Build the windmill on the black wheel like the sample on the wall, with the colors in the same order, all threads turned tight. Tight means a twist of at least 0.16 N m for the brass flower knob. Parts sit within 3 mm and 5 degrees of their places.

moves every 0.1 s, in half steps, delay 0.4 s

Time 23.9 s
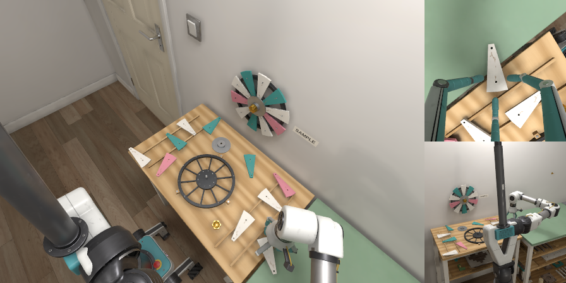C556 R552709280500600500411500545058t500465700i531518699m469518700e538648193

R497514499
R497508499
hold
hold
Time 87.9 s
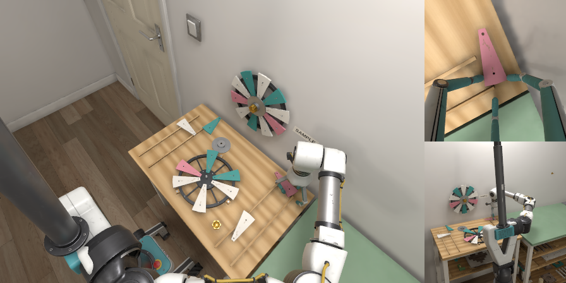C556 R586713328517598495595483473058t500465699i531517700m469518700e553647244

R496482520505470518500
R497488529505462522500
R497498529503462523500
R496504522500468518500
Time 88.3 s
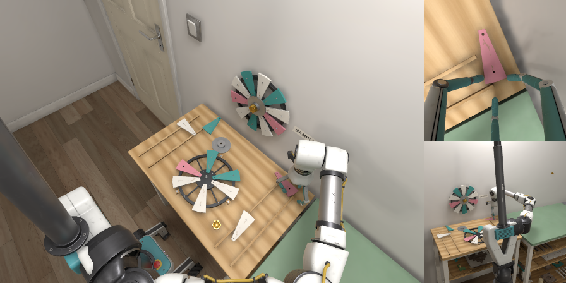C556 R586710328516599496595483474058t500465699i531517700m469518700e553645244

R497504513501480511500
hold
R496498502
hold
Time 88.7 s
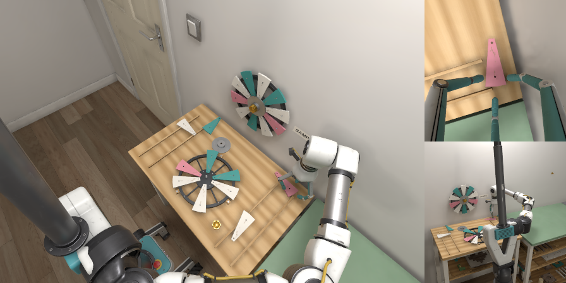C556 R585708332505600500600495494058t500465699i531517700m469518700e553646248

hold
R497508499500504500500
R497518499500506500500
R497526499
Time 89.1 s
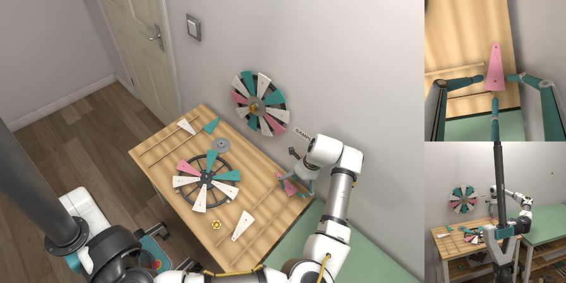C556 R585709334500600500600500502058t500465699i531517700m469518700e553647250

R496524500
R496520500
R496514500
R498508501
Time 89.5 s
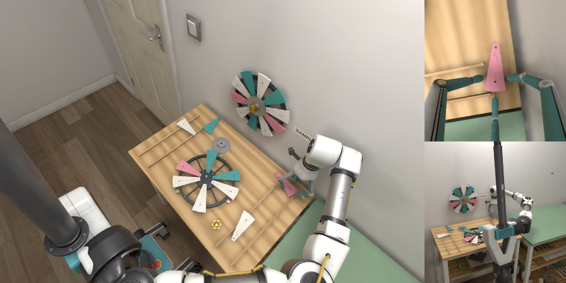C556 R585710334500600500600500501058t500465699i531517700m469518700e553647250

hold
hold
Ri499501500m501501500
hold
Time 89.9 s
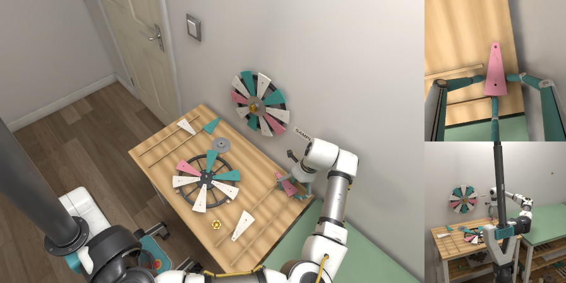C556 R584714334500600500600500500058t500465699i531517700m469518700e553649250

Rt500503500i497499500m503499500
Rt500508500i492496500m508496500
Rt500501500i498499500m502500500
Rt500510498i486492497m515492497
Rt500525492i468482488m532482488
Rt500538485i453473477m547473478
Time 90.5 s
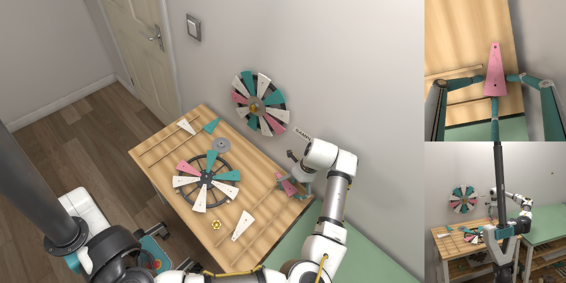C556 R584714334500600500600500500057t500466699i531517700m468517699e553649250

Rt500537486i454472477m546474478
R497502499i457473478
R497498499m544477479
R497494499
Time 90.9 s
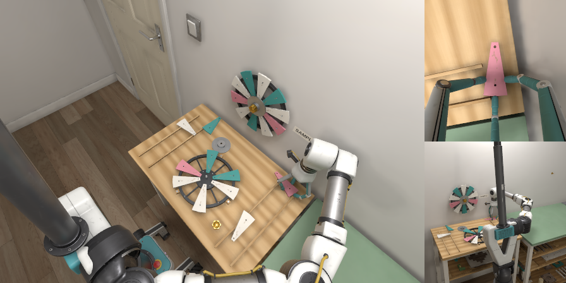C556 R585715334500600500600500500044t500472698i524515699m475514698e553649250

R497492499
R497484499
R495478498
R480470496
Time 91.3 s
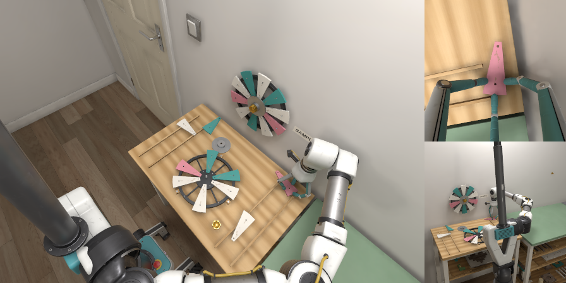C556 R585714334500600501600500500037t500476697i521516698m478511697e553649250

R460468491499502498500
R428468485499504498500
R398474480e500492460
R373480474500504500500e499494453
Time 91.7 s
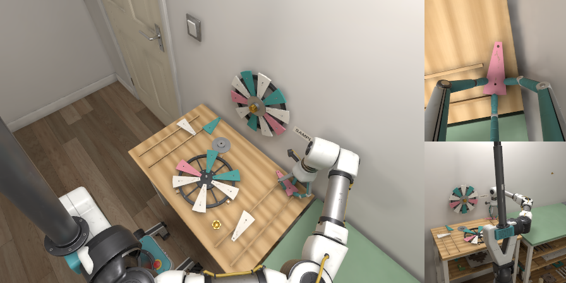C556 R585712334500600500600500500037t500476697i521516698m477511698e553649250

R359484473499506503500
R351486470499506503500
R349490471499506503500
R348494469
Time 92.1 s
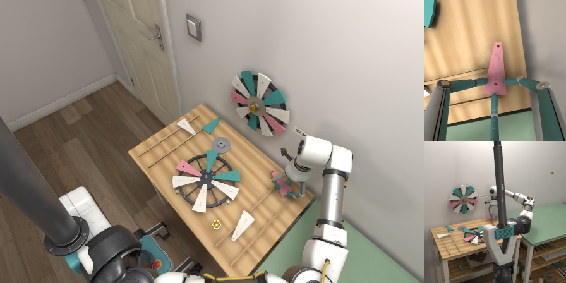C556 R575708332501600500600499498037t500476697i521516698m477511698e553647245

R350496468499506503500
R351498470499506503500e500498500
R353500471499506503500
R371502475
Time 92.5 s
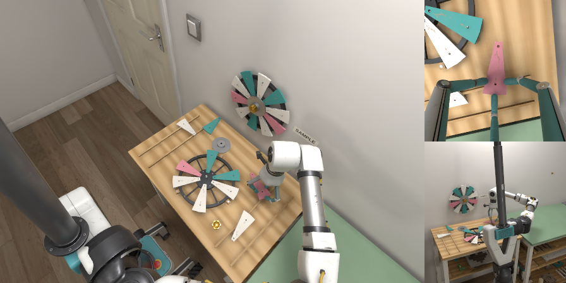C556 R550706327501600500600499495037t500476697i521516698m477511698e553646239

R395504479498504501500
R428506487
R455506491
R478504496
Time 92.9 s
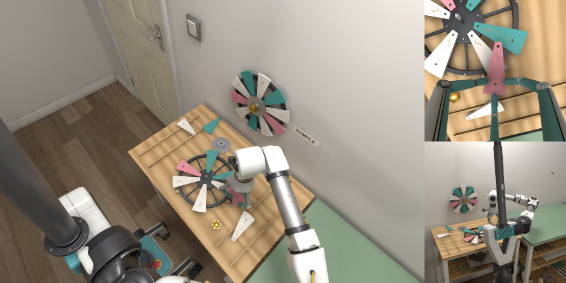C556 R524705321501600500600499492037t500476697i521516698m477511698e553646239

R490502498501500502500
hold
R498498501
hold
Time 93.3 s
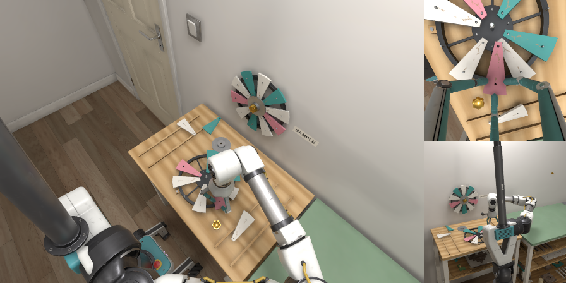C556 R509707318501600500600499490037t500476697i521516698m477511698e553646243

hold
hold
R496500502496492497500
R496502502496486496500
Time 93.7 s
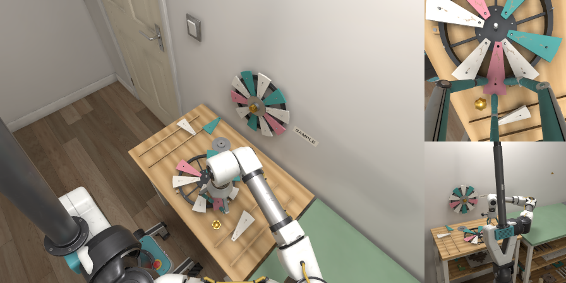C556 R508707318500600500600500490037t500476697i521516698m477511698e553646243

R496506502
R496510502
R497514499
R497514499500498500500
hold
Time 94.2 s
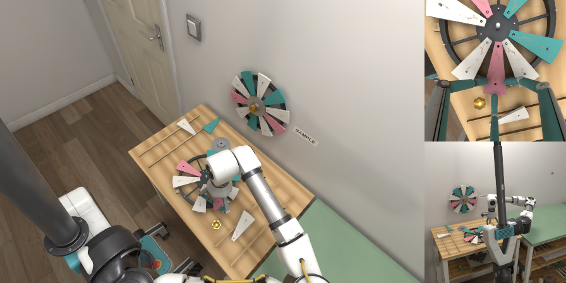C556 R509708318501600498600499495037t500476697i521516698m477511698e553646244

hold
hold
Rm543477479
Rt500523493i469478486m533483487
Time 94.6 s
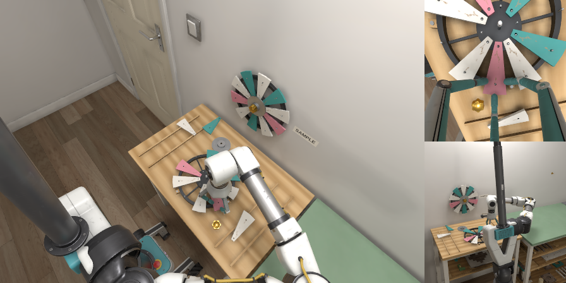C556 R509710318502600498600498497037t500476697i521516698m477511698e553647245

Rt500504499i491491497m510496497
Rt500490502i508501501m494506501
Rt500488503i510502502m491508502
Rt500488503i512503502m489508503
Rt500496501i505502501m495503501
Rt500500499
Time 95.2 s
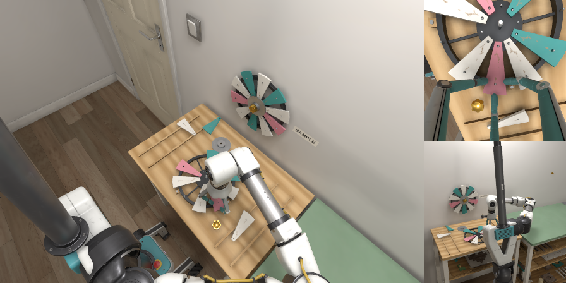C556 R509710318502600498600498497037t500476697i521516698m478511698e553648244

R496494502t500501499m501499499
R496486500t500501500i499500500
R500478500500502500500
R513476494503512501500
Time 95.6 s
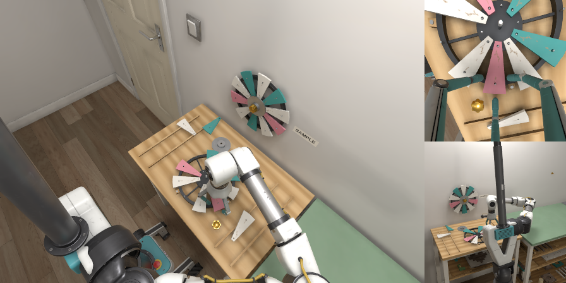C556 R509710318502600498600498497060t500463700i532518700m469518700e553648244

R531478486505524502500
R557482476508540503500e494500416
R580486468513552503500e486498388
R599492461515564504500
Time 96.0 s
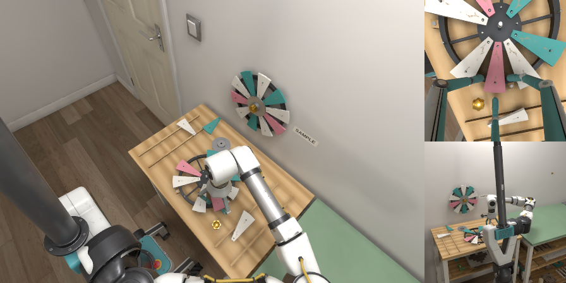C556 R509708318502600498600498496058t500465700i531518700m470518699e553647245

R608496457517570503500
R608502457516570501500
R598506459515566499500
R578510468514554497500
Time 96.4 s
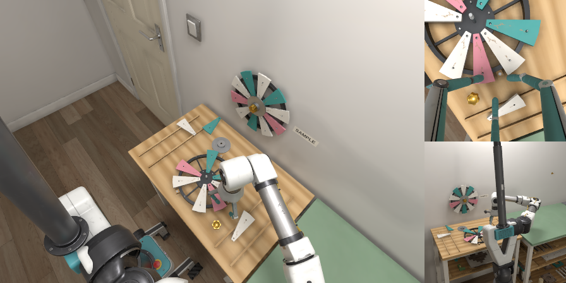C556 R519706314500600504596501472058t500465700i531518700m470518699e553646233

R554512477512542496500
R530510489505524497500
R512504496
hold
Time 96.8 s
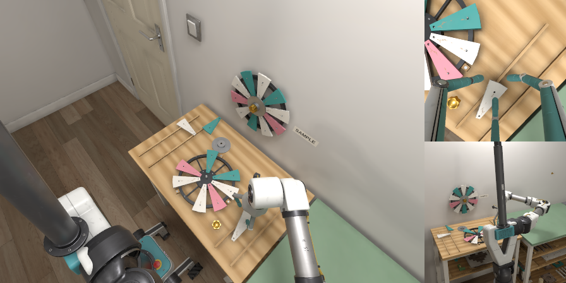C556 R538706307502599513577507436058t500465700i531518700m470518699e548648213

hold
hold
R496506502
R496516502
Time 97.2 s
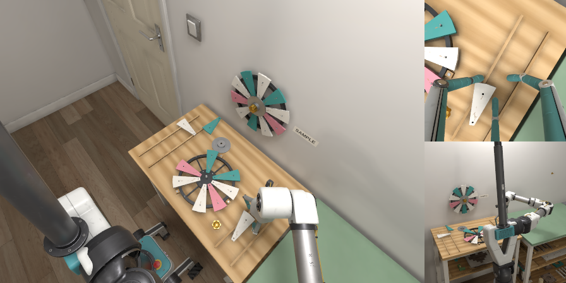C556 R544708306505599516567509426058t500465700i531518700m470518699e545649206

R498524501
R496522502
R493512508
R486504516
R482500522
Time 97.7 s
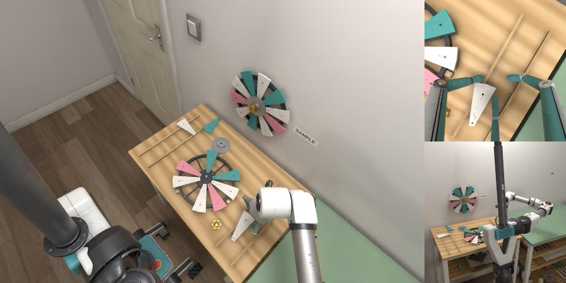C556 R544709306505599516567508426058t500465700i531518700m470518699e545649206

R482498522
R486498516
R493496508
R498486501
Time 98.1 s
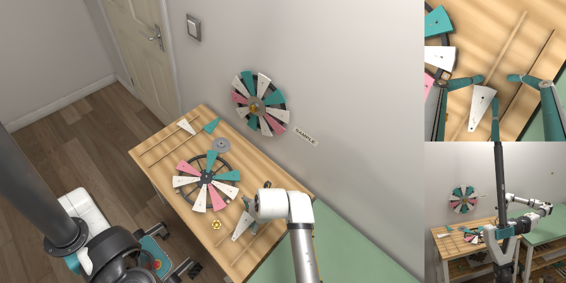C556 R544713307505599516567509426058t500465700i531518700m470518699e546650207

R499474498502498499500
R498470496502488499500
R496474496502474499500
R490476494501454502500
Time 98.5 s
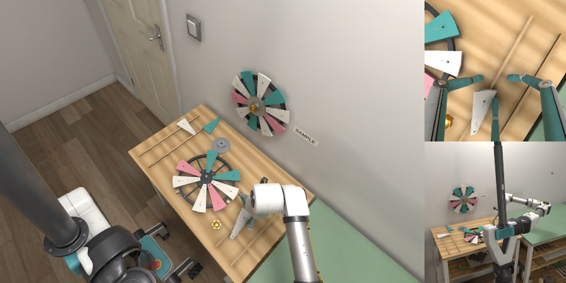C556 R541713310505599516567508426058t500465700i531518700m470518699e547650211

R482476491503438501500e491496478
R473478487503424501500e490498476
R467482483503416501500e491498482
R465492484502416504500e494502487
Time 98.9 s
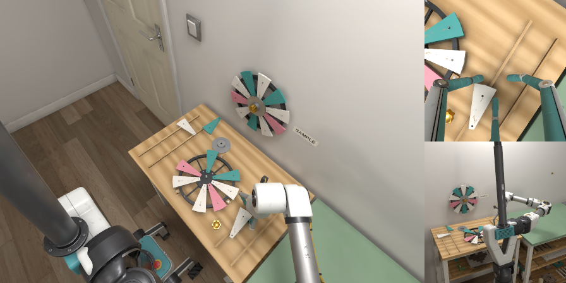C556 R541709309505598517571509431058t500465700i531518700m469518699e547650210

R468502485502422504500
R477508489501436502500
R483510493501452502500
R489506496501472502500
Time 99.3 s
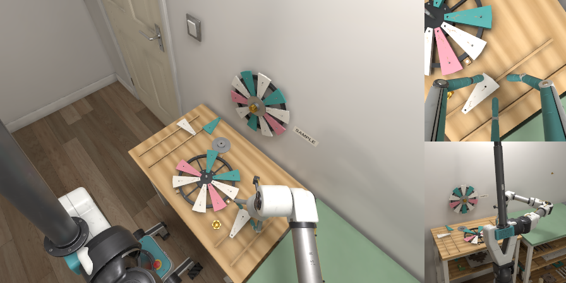C556 R537705307496598519593510466058t500465700i531518700m469518699e545649207

hold
R497498499500496500500
hold
hold
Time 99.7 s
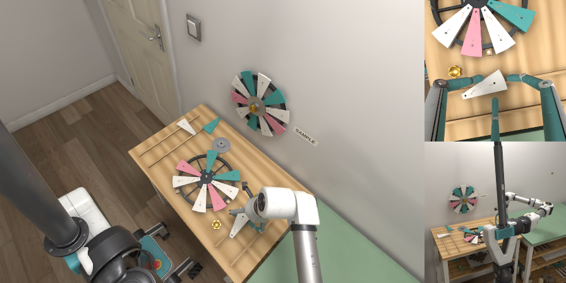C556 R533707305488598516599511506058t500465700i531518700m469518699e545650206

R496498504491512491500
R495498507483522484500
R493498513474530479500
R495500512474530479500
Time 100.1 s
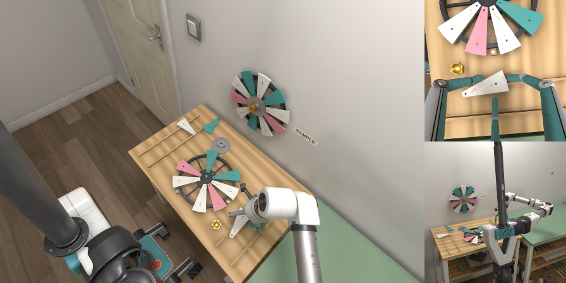C556 R532707305486598516599512512058t500465700i531518700m469518699e545650206

R495500507482522487500
hold
hold
hold
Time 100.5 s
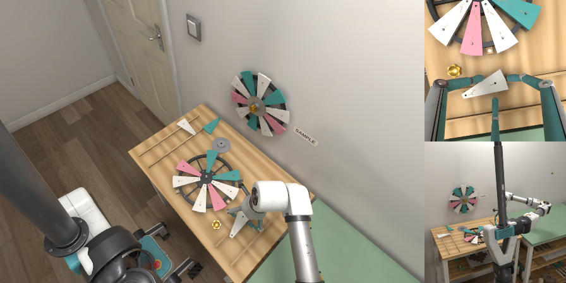C556 R532707305494599509600506501058t500465700i531518700m469518699e548649212

R498498501499500498500
hold
hold
R496510500
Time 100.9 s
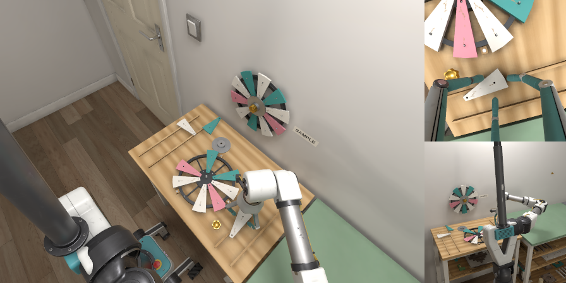C556 R533708306501600501600500491058t500465700i531518700m469518699e550648219

R495520498
R495526498
R497522499501500502500
R498516501
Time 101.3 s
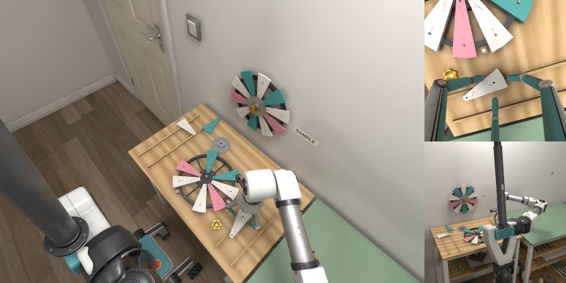C556 R533708306501600501600499491058t500465700i531518700m469518699e550648220

R498512501
R498506501
hold
hold
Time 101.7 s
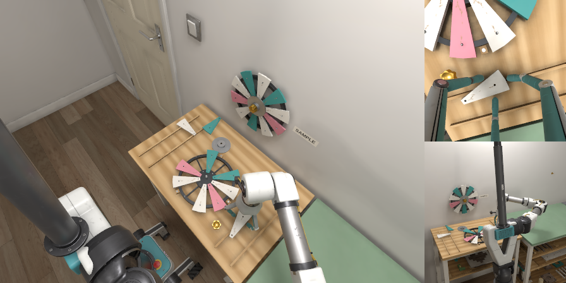C556 R532712305501600501600499491058t500465700i531518700m469518699e550650219

hold
Rt500506500i495497500m504498501
Rt500511500i490494500m509495501
Rt500503499i495497499m504498499
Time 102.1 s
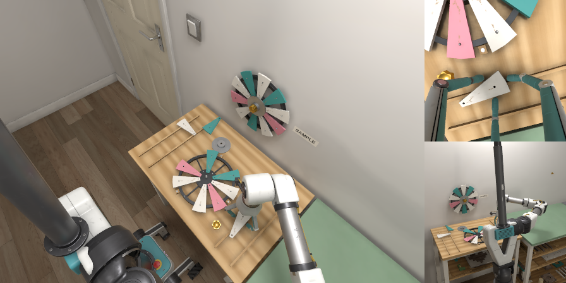C556 R533714305500600501600500491058t500465700i531518700m469518699e550650219

Rt500506498i491495497m509495497
Rt500510497i487493496m513492496
Ri489494497m512493497
R497496499
R497492499t500509498m511492497
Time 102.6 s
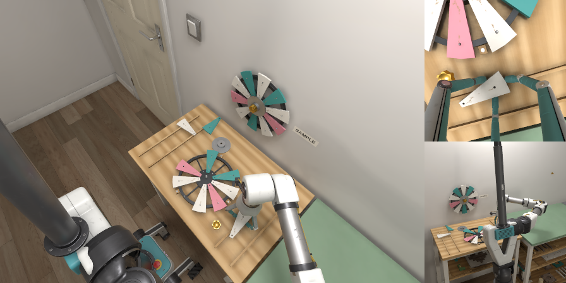C556 R533714306500600501600500491048t500471700i526515700m473516700e550650219

R496486500i490494497
R496478502
R495474512
R493472526499504498500
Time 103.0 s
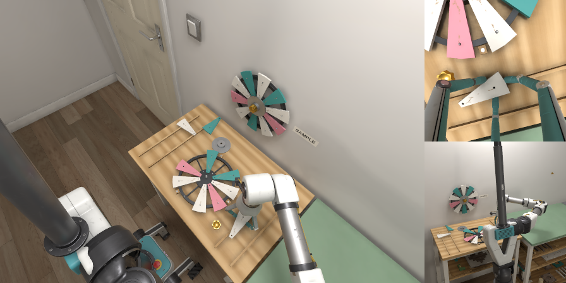C556 R533714305500600501600500491045t500471699i524514699m474516699e550650219

R486476552497506499500e514484560
R479480582498510501500
R472484608500512500500
R469488625500514500500
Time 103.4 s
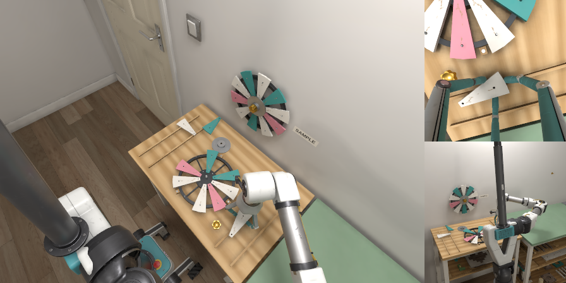C556 R532710306500600501600500491045t500471699i524514699m474515699e550649219

R467490635502514499500
R465492639502514499500
R465496639502514499500m511491497
R465500639502514499500e478492634
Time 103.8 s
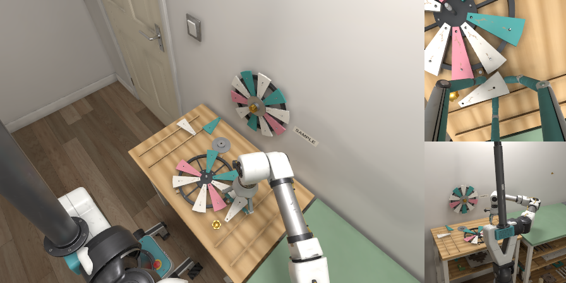C556 R529707321500600500599500485045t500471699i524514699m474515699e553647234

R468502628502514499500
R474504609502512499500
R480506580502508499500
R487508549
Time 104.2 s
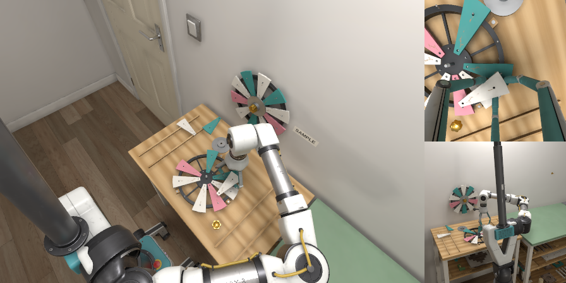C556 R523706345500600500597500477045t500471699i524514699m474515699e552646259

R493506526502502499500
R496502509502502499500
hold
Ri491493498m511491497
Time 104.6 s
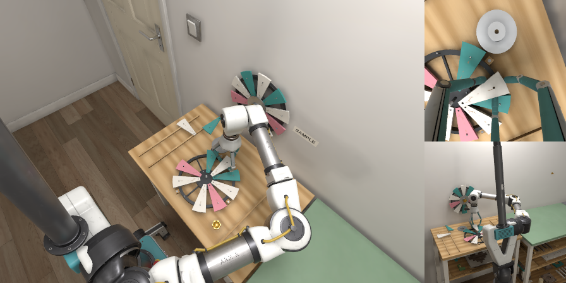C556 R519708363500600500595500470045t500471699i524514699m474515699e547645279

hold
hold
R496500502504496496500
R495502503507494492500
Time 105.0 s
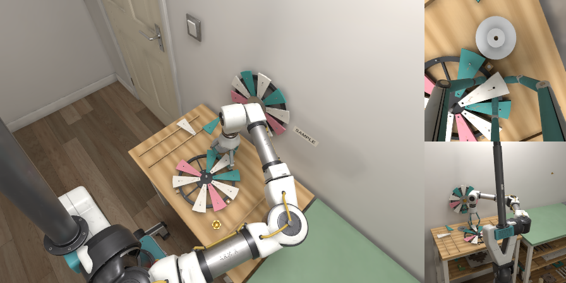C556 R519709365500600500595500469045t500471699i524514699m474515699e546645281

R496506502
R497508499
R497510499
R497510499
R498506501
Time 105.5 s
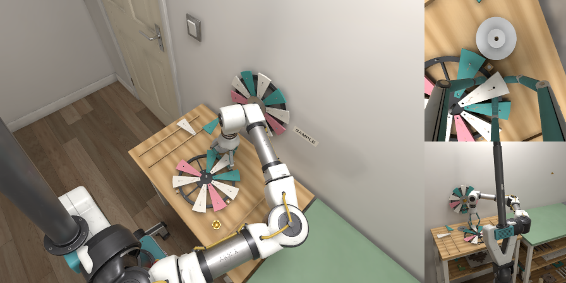C556 R518709366502600502596498471045t500471699i524514699m474515699e547645281

hold
hold
hold
R496498500t500507499i494495498m508493498
